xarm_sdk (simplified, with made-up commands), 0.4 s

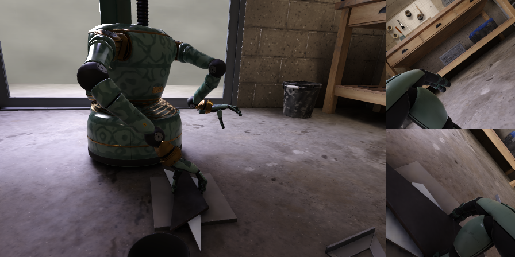R 394 -178 35, -1 0 -100, 75 66 0, 68, tips 12 -1 105, 18 78 105, 4 81 105. L 318 300 142, 56 26 -79, -56 -58 -59, 81, tips 13 10 103, 18 -89 104, 4 -90 105. Camera 739 -711 419, -51 81 -29, 84 54 4
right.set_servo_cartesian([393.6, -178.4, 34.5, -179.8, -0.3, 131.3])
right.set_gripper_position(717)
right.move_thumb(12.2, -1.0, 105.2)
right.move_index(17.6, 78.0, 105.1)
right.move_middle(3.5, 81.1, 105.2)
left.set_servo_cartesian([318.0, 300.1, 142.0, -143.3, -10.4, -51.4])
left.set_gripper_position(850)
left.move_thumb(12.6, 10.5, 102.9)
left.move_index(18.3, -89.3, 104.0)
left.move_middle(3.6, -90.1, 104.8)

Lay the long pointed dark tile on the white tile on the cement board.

right.set_servo_cartesian([394.2, -178.3, 32.3, -179.8, -0.2, 131.3])
right.set_gripper_position(570)
right.move_thumb(12.1, 11.0, 106.2)
right.move_index(17.6, 70.0, 106.1)
right.move_middle(3.5, 78.1, 105.2)
left.set_servo_cartesian([318.1, 300.0, 142.0, -143.3, -10.3, -51.4])
left.set_gripper_position(849)
left.move_thumb(12.3, 10.4, 102.9)
left.move_index(18.2, -89.4, 103.9)
left.move_middle(3.6, -90.4, 104.8)
